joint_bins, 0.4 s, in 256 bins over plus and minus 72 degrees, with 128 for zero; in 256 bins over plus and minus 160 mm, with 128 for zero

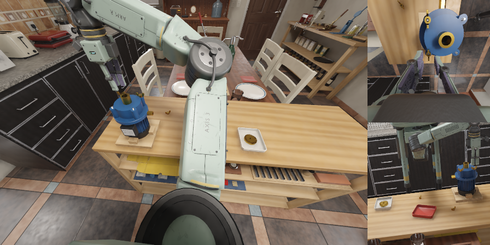R joints 10 120 -75 78 -62 109 -11, 641 300 249, 0 0 -100, -100 4 0, 26. Torso joints 600. Base. Head 5 47. Camera 236 7 489, 68 6 -73, 9 -100 0

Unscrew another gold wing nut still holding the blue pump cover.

130 125 127 133 127 125 129 54 128 128 128 128 128 128
